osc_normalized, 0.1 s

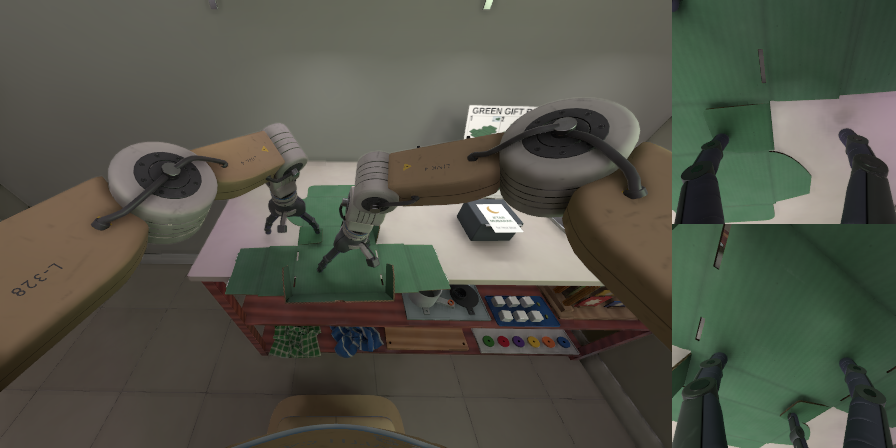R 474 -22 816, 23 14 -96, -52 86 0, 126, tips 0 -74 146, 0 73 147. L 560 129 828, 18 3 -98, -3 100 3, 126, tips 0 72 146, 0 -73 147. Base. Head 0 45. Camera 106 0 1313, 70 0 -71, 0 -100 0

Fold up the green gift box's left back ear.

[0.000, 0.000, 0.000, 0.000, 0.000, 0.000, -0.85, 0.000, 0.000, 0.000, 0.000, 0.000, 0.000, 0.011, -0.052, 0.057, -0.009, -0.057, 0.000, -0.69, 0.000, -0.007, 0.003, 0.000, 0.006, 0.004, 0.000, 0.000, 0.000, 0.000, 0.000]
